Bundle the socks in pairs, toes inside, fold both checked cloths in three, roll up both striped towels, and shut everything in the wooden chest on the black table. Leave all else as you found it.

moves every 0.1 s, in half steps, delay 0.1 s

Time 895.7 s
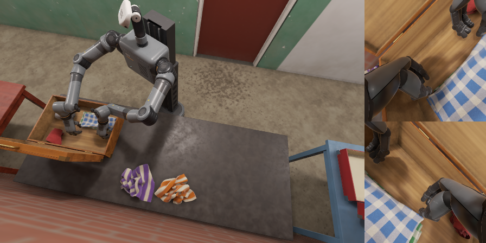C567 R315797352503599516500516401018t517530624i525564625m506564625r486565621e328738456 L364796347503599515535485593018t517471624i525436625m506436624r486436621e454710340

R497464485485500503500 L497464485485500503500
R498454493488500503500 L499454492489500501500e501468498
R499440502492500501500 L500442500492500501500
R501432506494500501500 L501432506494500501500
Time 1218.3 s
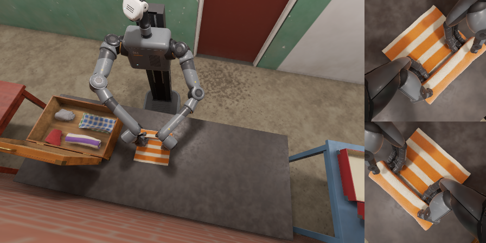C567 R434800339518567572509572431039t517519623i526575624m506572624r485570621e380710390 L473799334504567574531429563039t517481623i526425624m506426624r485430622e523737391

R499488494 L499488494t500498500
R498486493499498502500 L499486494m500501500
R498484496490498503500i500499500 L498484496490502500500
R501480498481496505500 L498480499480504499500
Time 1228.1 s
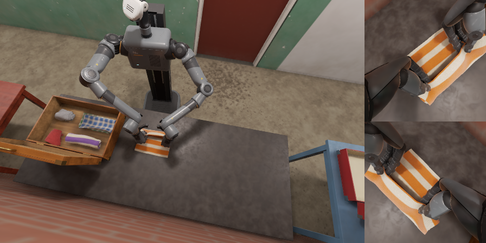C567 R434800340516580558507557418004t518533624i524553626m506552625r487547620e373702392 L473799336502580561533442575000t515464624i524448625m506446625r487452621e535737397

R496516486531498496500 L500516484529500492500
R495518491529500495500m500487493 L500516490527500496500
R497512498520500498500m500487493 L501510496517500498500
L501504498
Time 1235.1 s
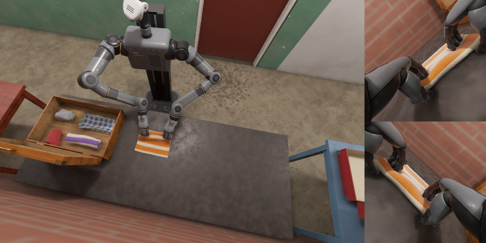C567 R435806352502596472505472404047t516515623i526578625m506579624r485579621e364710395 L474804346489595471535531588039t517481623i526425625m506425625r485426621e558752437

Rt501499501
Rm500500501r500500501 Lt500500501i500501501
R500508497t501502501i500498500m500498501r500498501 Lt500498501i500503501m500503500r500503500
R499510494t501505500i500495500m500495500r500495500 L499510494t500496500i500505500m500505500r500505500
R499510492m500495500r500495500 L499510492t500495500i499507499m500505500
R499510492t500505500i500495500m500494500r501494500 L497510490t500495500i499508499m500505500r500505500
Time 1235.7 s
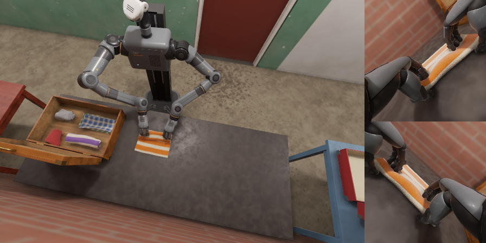C567 R435806352502596472505472404042t517518624i526576625m506576625r485576621e364710395 L474804345489595471535531588034t517479624i526428625m506428625r485429621e557752436

R501508493t500504500i500495500m500495500r500495500 L499508492t500496500m500505500r500505500
R501508493i500495500m500495500r500495500 L501508493t500496500i500505500m500505500r500505500
R498508493t500504500i500496500m500495500r500494500 L499508492t500496500i500505500m500505500r500505500
R498508493t500504500i500495500m500495500r500495500 L499508492t500496500i500505500m500505500r500505500
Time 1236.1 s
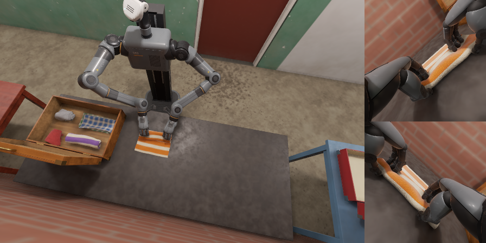C567 R436806350502596472505472404032t517522624i526571625m506571624r485570621e364710394 L473804344488595471535531588024t517474624i525434625m506433624r486434621e557753435

R499508492t500504500m500495500r500494500 L499508492t500495500i499505500m500505500r500505500
R499510492t500504500i500496500m500495500r501494500 L499510492t500494500i499506500m500505500r500505500
R498510493t500505500i500496500m500496500r500494500 L499510492t500493499i499506499m500505500r500505500
R498510493i500496500m500496500r501494500 Lt500498499i499506499m500505500r500505500
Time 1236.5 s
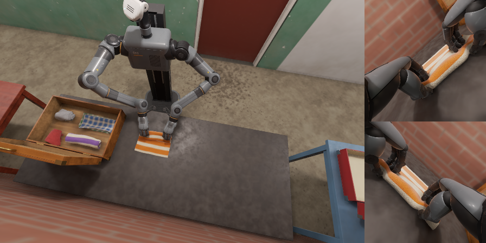C567 R436806349502596471505471404023t517526624i525566624m506565624r486564621e364711394 L473804343488595471535532588018t517473625i525439625m506438625r486440621e556753434

R499510492t500505500i500496500m500496500r501494500 L501512493i499507500m500505500r500505500
R499510492t499505499i500496500m500496500r501494499 Lt500495499i500502500m500501500
R499512492t499505500i500496501m500496501r501494499 Lt501478494i499508496m500504498
R498512493t499505500i500496501m500496501r501494499 Lt503462486i499516492m500508496r500502500
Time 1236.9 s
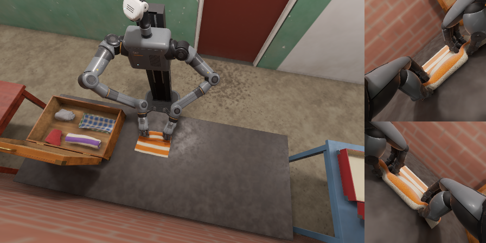C567 R436806348502596472505471404014t517531624i525561624m506561624r486558621e365710394 L473804342488595471535532588017t517475624i524442625m506441625r487444621e556753434

Rt500505500i500495500m500496501 Lt505454478i498523488m500512494
Rt500507499i499493499m500495500r500495500 Lt505459479i498523489
Rt500503499i499493499m500499500r500495500
Rt500510497i500494498m500498499r500497500 L504512498t505462480r500503499
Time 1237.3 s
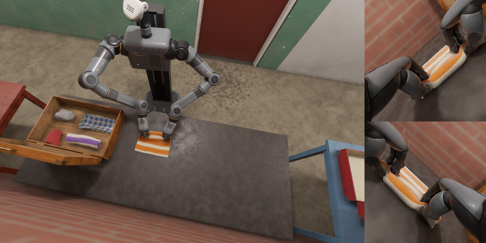C567 R436805347502596471505471404010t517532625i524558625m506558625r487553621e364710394 L472804342488595471535532588008t517466623i524442624m506439625r487444622e556753434

Rt502527490i499486494m500493497 Lt505462480m500514494
Rt505540481i498478489m500489495 Li498524489
Rt506542477i498475487m500487494 Lr500503499
Ri498476488 Lt505461480
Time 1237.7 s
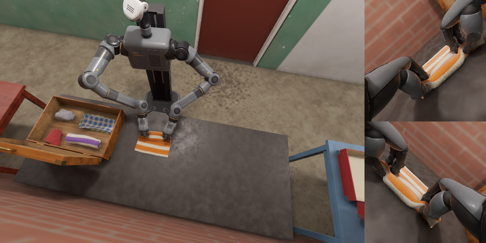C567 R436805347502596471505471404004t517536623i524556625m506557624r487552622e364710394 L472804342488595471535532588008t517465623i525442625m506439625r487444622e556753434

hold
Lm500515494
Rt506540478r500498499 Lr500504499
Ri498475488 Lt505461479i498525488
hold
R496512499504500501500 L502510497504500498500
R495500496513500500500m500487494r500498500 L503500492514500498500e504472472
R493488492524500499500 L503490487524500496500r501508496e507452452
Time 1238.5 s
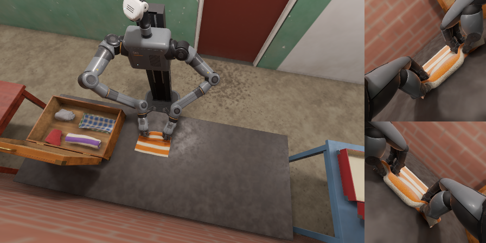C567 R436805347502597475506475403003t517537623i524557625m506557624r487552621e364709394 L472803342488596474535529589008t517465623i525442625m506439625r487445622e556751432

R491484485529500495500 L504486482529498495500
R492484481529500495500r500498499 L502484478531500494500
R492484478528500497500e504454501 L500482474531500494500
R491484475528500497500 L501484470529500492500m500515494
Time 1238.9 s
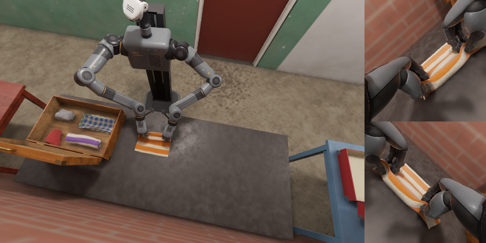C567 R435801344505600495505495400003t517537623i524556625m506556624r487550621e363700395 L472800338491599495536508593008t517466623i524442625m506440625r487449620e556741420

R491486470528500497500 L500486464528500494500
R489490468528500497500 L500486462529500495500t506460479i498525489
R488492467528500497500 L498488460529500495500t506459478
R489492466528500497500 L500490459528500494500i498525488
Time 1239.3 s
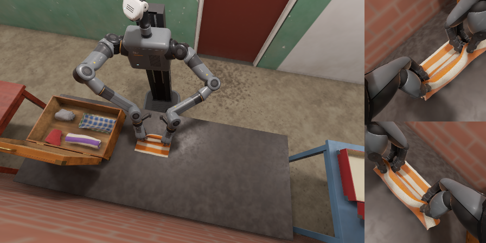C567 R434799338508598516505515401002t517537623i524556625m506556624r487550621e368693394 L471798331494599515536488592007t517467623i524443625m506442625r487450620e550736408

R489496463528500497500 L500492459528500494500t506458478i498525488m500514494
R489498463527500498500 L498496458529500492500
R490500464527500498500 L498500458529500492500
R491504467528500497500 L500502462528500494500m500514494
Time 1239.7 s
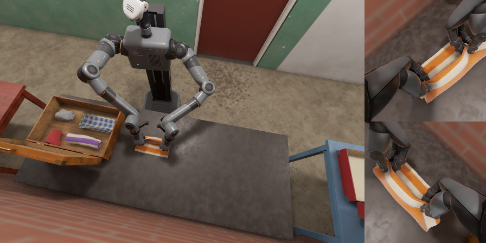C567 R433798331511593534506534406002t517537623i524555625m506556624r487550621e375692392 L470797324498593536535467588007t517467624i524444625m506442625r487450619e538734397

R491508473528500497500 L500504464528500494500t506456477
R491510475528500497500 L501506467528500494500m500514494
R492512478528500497500 L501508473528500494500i498524488
R491514483528498497500m500488495 L500510477528500494500i498525488m500514494
